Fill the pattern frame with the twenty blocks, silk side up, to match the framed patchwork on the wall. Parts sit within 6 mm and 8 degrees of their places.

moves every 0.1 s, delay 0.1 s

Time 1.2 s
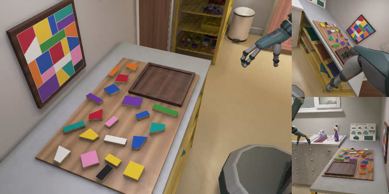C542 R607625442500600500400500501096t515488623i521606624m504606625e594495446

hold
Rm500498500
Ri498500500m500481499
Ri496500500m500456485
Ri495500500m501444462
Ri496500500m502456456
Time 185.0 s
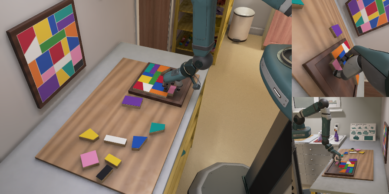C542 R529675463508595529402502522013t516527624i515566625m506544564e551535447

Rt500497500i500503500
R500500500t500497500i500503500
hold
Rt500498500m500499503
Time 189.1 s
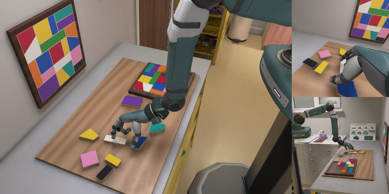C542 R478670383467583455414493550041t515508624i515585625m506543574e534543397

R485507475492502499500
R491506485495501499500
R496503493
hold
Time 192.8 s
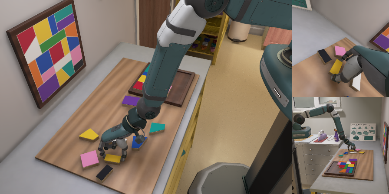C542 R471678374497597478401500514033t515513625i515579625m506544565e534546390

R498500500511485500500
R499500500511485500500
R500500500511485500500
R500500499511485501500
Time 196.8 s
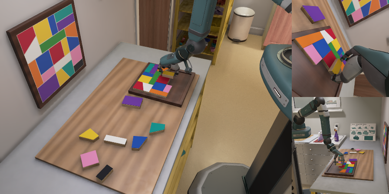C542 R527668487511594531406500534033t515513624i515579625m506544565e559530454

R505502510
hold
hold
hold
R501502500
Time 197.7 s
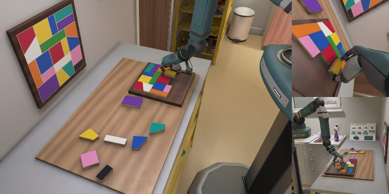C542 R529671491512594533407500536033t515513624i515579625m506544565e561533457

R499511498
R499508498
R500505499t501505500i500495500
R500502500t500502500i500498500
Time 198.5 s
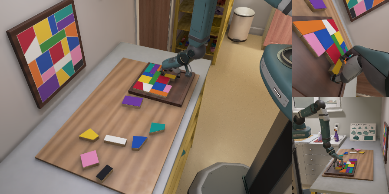C542 R529675490512594533406499535036t515511624i515581625m506544565e559537458

Ri500503500m500499503
Rm500500506
Rm500500506
R500498499502501503500m500500506
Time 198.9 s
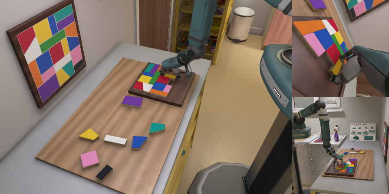C542 R529675490512594533406499535040t515509624i515584625m506544568e559537458

R501497498504503507500m500500504
R501496497504504510500m500500503
R500496498504504511500
R496497501503503507500m500500501
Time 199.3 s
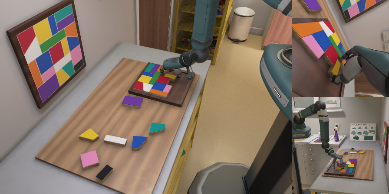C542 R529674490503593537409487539041t515508624i515585625m506544573e559539459

R492499504501501503500
R489500505499500501500
R489500504
R492500503
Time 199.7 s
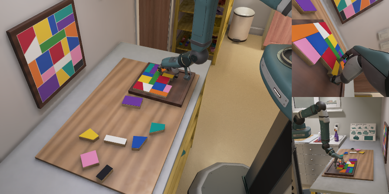C542 R525673491499593538410482540041t515508624i515585625m506544574e558540459

R495500502
R497500501
hold
hold
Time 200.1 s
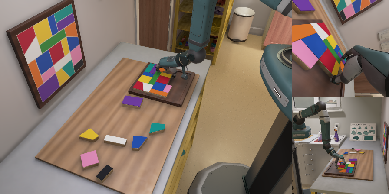C542 R523673492499593537410482540041t515508624i515585625m506544574e557540458

hold
R502498499
R503496499
R502491499
R500486497499500500500t500504500i500497500
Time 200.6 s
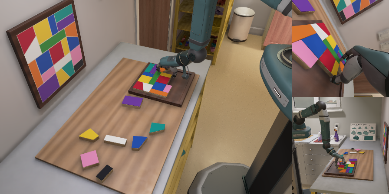C542 R524672492499593538410482540041t515508624i515585625m506544574e558540458

R495487482497498500500i500495500m500500499
R489490465496496501500i500497500m500500501
R484493452494494501500t500503500i500496500m500500499
R481495444493493501500t500501500i500501500m500500501
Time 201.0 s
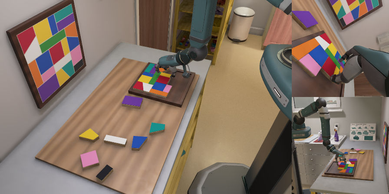C542 R521667481496594533409483537035t516512624i515581625m506544574e557534453

R481496440492492501500i500501500
R480497439492492500500
R480499438492492499500
R479501438492491499500
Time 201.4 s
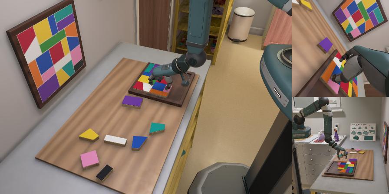C542 R513666455493597522405487528035t515513624i515581625m506544575e549530440

R479503438492491499500
R479504438492491499500
R479505437492491498500
R479506437493491497500
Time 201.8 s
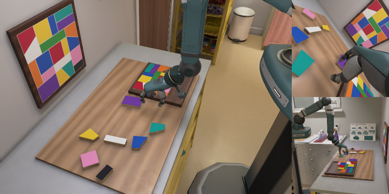C542 R505667429493599509402492516035t516513624i515582625m506544575e543529424

R479507438493492497500
R480508441494493497500
R483508448495494497500
R487507457496495498500
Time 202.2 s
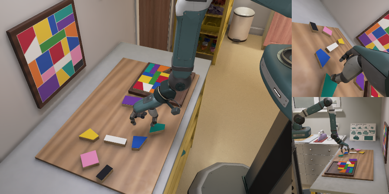C542 R496670403498600500400498505035t516513624i515582625m506544575e539531407

R491506470497497499500
R494505481498498499500
R497503490
hold
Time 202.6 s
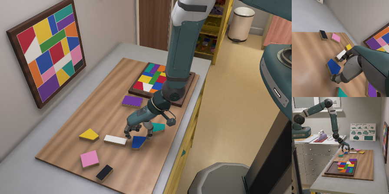C542 R493673392500600496400500500035t516513624i515582625m506544575e538533399

hold
hold
R500504500
R500509500
R500510500
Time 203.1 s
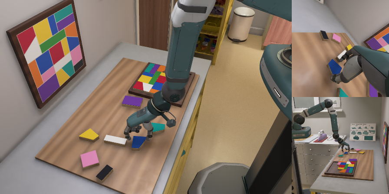C542 R493674391500600496400500500035t516513624i515582625m506544575e537534398

R500509500
hold
R500501501
Rt500505500i500495500
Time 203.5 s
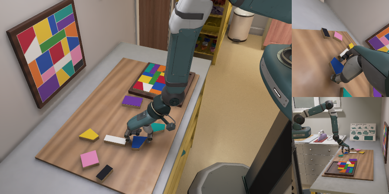C542 R493677391500600496400500500035t516513624i515582625m506544575e536538398

hold
Ri500495500
Rt500504500i500495500
Rt499504500i500495500
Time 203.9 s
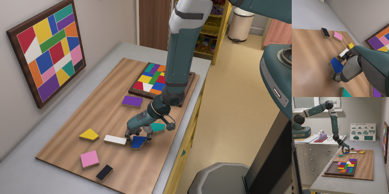C542 R493677392500600496400500500028t516517624i515577625m506544575e536538398

Ri500495500
Rt500501500i500499500
Rt501504499i501496499m500500498
Rm500500497
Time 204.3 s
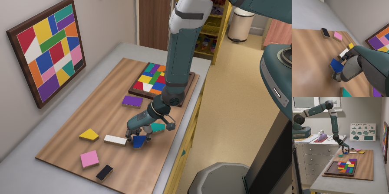C542 R493677392500600496400500500025t515519625i515574625m506544575e536538398

Rt500505499i500495499
Rt500505500m500500497
Ri500495500m500500497
Rt500506500m500500497
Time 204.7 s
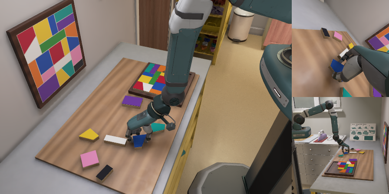C542 R493677392500600496400500500022t515520624i515572625m506544572e536538398

Ri501494499m500500497
R500500499501498500500t501507499i501493499m500500497
R500500499503495500500i501492499m500500497
R500500499506491500500
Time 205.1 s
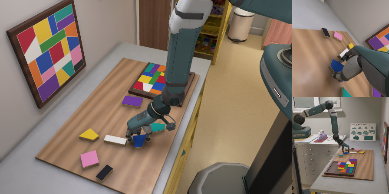C542 R493677391500600497400500499022t516521625i515572625m506544568e536538398

R500501499508488501500i500493499m500501498
R501501498509486502500
R501501498510485502500
R501501498510485502500
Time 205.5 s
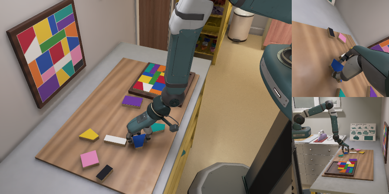C542 R493677391498600508402499482022t517521625i515572625m506545565e536538397

R501501498510485503500
R502501498510485504500t498507499
R502501498510486504500
R502501498510487504500
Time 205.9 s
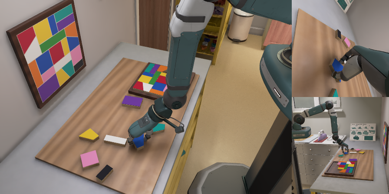C542 R493677391490597523408499461022t517521625i515572625m506545565e536538395

R501500499509488505500
R501500499507491504500
R501499499504494503500
R500493499
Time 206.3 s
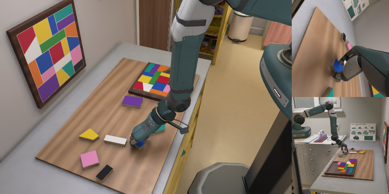C542 R493677391479592532416500445022t515521625i515571625m506545565e535540394

R500486501500500500500
R502483507497506497500
R504485514493512494500
R505488521489519492500
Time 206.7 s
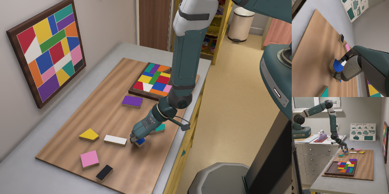C542 R494672392479592532416500446022t515521625i515571625m506545565e537535395

R506491525487523491500
R507493528487526490500
R507494528487526490500
R508495528488526491500t501507499
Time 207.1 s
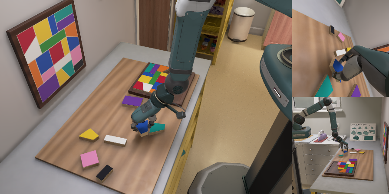C542 R497669401501598518403505476022t515521625i515571625m506545565e540528402

R508495529488527492500
R508496529489527492500
R508496529489527492500
R509496529490527492500
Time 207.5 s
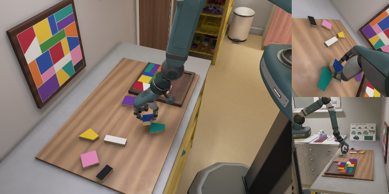C542 R501667412517598496403517515022t515521625i515571625m506545565e543525411

R510496528490527492500
R510496528491528493500
R510497528491528493500
R510497528492528493500
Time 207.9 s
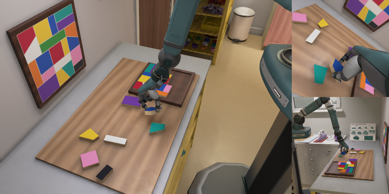C542 R505665423521594473419533549022t515521625i515571625m506545565e546523420

R511497528492528493500
R512498528493529493500
R511498527493529493500
R512498526493528492500
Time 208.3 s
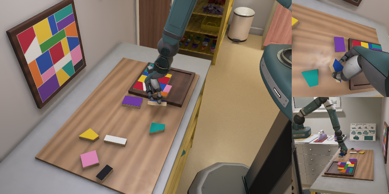C542 R509663434515587453451547573022t515521625i515571625m506545565e549522428

R512498526494528492500
R512498526495529493500
R512498526495529493500
R512499525495528492500
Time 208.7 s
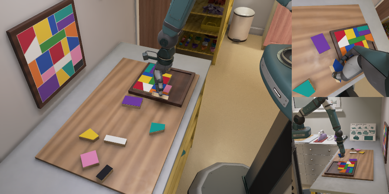C542 R514662445501581442492558581022t515521625i515571625m506545565e552523435

R512500525495528491500
R512501524496529491500
R512502523497529491500
R511502523497528490500
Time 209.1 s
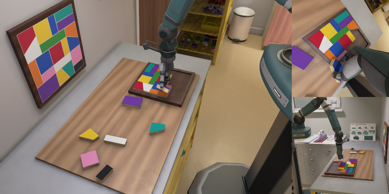C542 R519662456484578440534562571022t515521625i515571625m506545565e555525443

R511502524497528490500
R511502523498528489500
R511502523498528489500
R510503523499528488500
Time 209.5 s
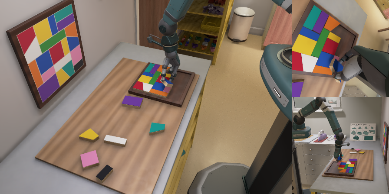C542 R523663467472579446569556545022t515521625i515571625m506545565e557529450

R509503523499527487500
R510502524499527486500
R510502524500527486500
R510503524500526485500
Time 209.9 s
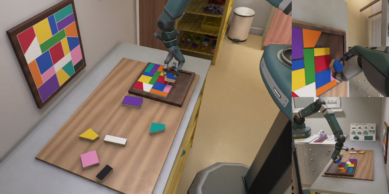C542 R528664479467585458591540510022t515521625i515571625m506545565e558536457

R509504524500526484500
R508505525501525484500
R508505524501524484500
R508505521501520486500
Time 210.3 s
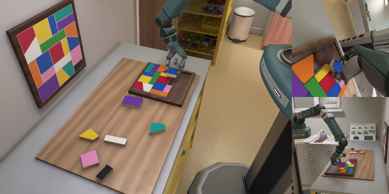C542 R532666490474592471594518473022t515521625i515571625m506545565e560548464

R506505517501516488500t502507499
R504505512501511491500
R502504508501507494500
R501502504
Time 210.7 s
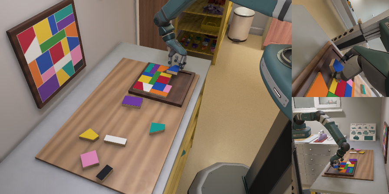C542 R536668498485596477586502450022t516521625i515571625m506545565e561560468

R500501501500501499500
R500500500
hold
hold
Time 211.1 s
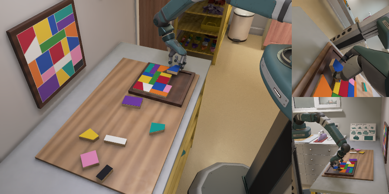C542 R536669499487597478585499447022t516521625i515571625m506545565e561563468

R499501501499499501500
R499502502499497502500
R499504502498497502500
R499505501498498501500t499507499
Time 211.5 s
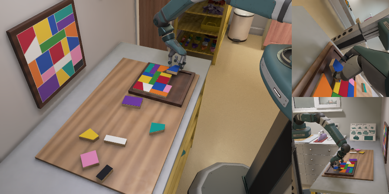C542 R536669500485596476586501449022t516521625i515571625m506545565e561564469

R499506500
R499506499
R499506499
R500506499
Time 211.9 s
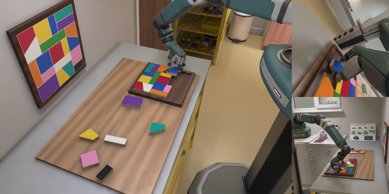C542 R535672500485596475587500450021t515521625i515571625m506545565e561567469

R500506500
R500506500t500505499i501495499
R500504500t500502500i500498500
Rt500499500i500501500
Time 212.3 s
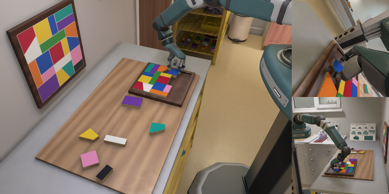C542 R535675500486596475587500450022t515521625i515572625m506545565e561570469

Rt500497500i500503500
Rt500495500i500505500
Rt500495500i500506500m500499504
Ri500504500m500500506
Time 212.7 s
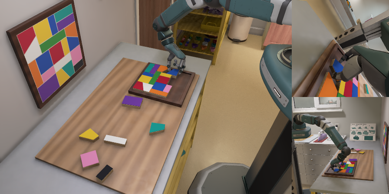C542 R535675500485596475587500450027t515518625i515575625m506545565e561570469

Rt500499500i500501500m500500506
Rm500500505
R500500499502500502500m500499504
R501499499505500504500
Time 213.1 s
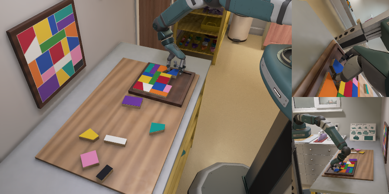C542 R535675500485596475587501450030t515516625i515578626m506544572e561570469

R501497498508501505500
R501496498510502506500
R501496498510501507500
R501497498508501506500
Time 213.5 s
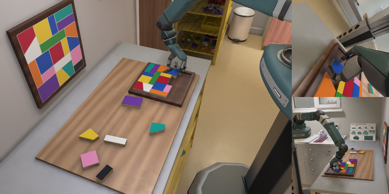C542 R535674500477596488585514450030t515516625i515578626m506543574e561558468

R497498500505501503500
R492499502
R490500504
R490500504500500499500
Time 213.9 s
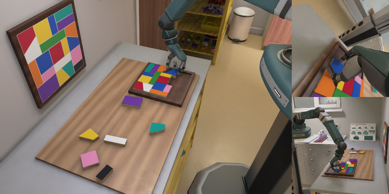C542 R533673500473596494584521450030t515516625i515578626m506543574e561552467

R491500504
R492500503501501500500
R494500503
R496500502
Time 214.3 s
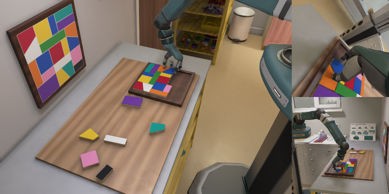C542 R529673502473596495584521450030t515516625i515578626m506543574e560555466

R499500501500500500500
R500500500
R500500500
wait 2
R502499499
R503496499i501500500
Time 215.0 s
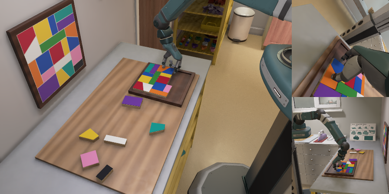C542 R529673502473596495584521450030t515516625i515578626m506543574e560556466

R502490499
R500486497500498501500t500498500i500502500
R495487491500491505500
R491491484500483509500
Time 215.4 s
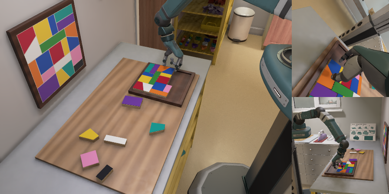C542 R529669501472596494585522452031t515515625i515578626m506543574e560552466

R489493478500477511500i500501500
R487494475500473512500
R486494474500471512500
R486494474501471512500
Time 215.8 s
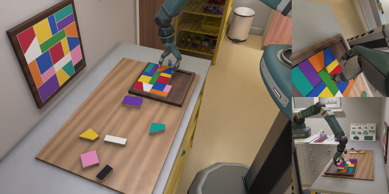C542 R523666490460590482591538485032t515514625i515580626m506543574e559541460

R486495475501471511500
R486496476501471511500
R486497476502470510500
R485497476502470510500
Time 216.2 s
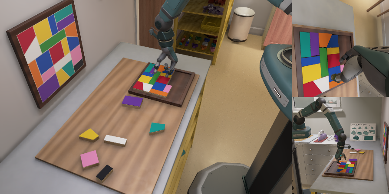C542 R517663478458583465581552525032t515514625i515580626m506543574e557533453

R485497476503470509500
R485498476503471509500
R484498476504471508500
R484499475504470508500
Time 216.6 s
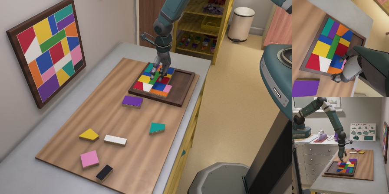C542 R510662467466580451554560559032t515514625i515580626m506543574e554529447

R484499475504470507500
R484499475505470507500
R484500475506470507500
R484501474506470506500
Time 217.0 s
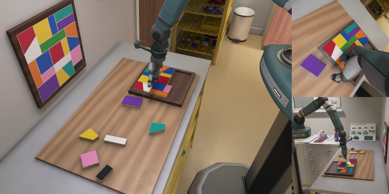C542 R504662455482581444514558580032t515514625i515580626m506543574e551527440

R484502474506470506500
R484502473507471506500
R484502473507471506500
R484502472508470506500
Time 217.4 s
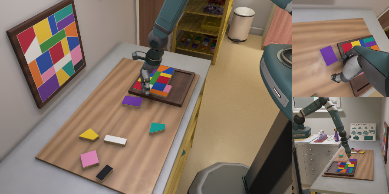C542 R498663444500585448472550582032t515514625i515580626m506543574e548526433

R484503472508471506500
R484503472509471506500
R484503471509471506500
R485503471510471506500
